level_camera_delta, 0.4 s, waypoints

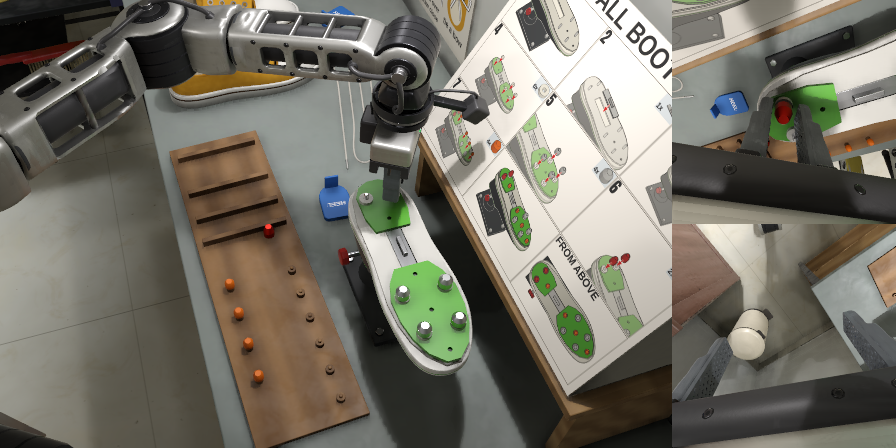R -146 517 91, 0 100 0, 9 0 100, 110. L 76 692 604, 0 100 0, -26 0 -97, 23. Base. Camera 873, 0 79 61, 100 0 0

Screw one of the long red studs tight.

L500500500501390500500 B500500500
